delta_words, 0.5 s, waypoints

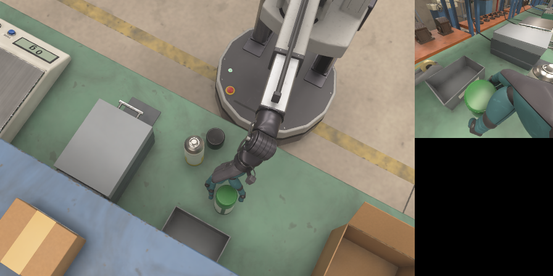R 87 1408 272, 12 82 -56, -96 24 15, 79, tips 15 3 123, 21 95 121, 4 98 123, -12 100 119, -28 98 100. Camera 1544, 2 95 31, 100 -2 0

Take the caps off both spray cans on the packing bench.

R down 1 near 1 tipaway 0 open 4t500497500i500499500m500498500r500496500l500497502
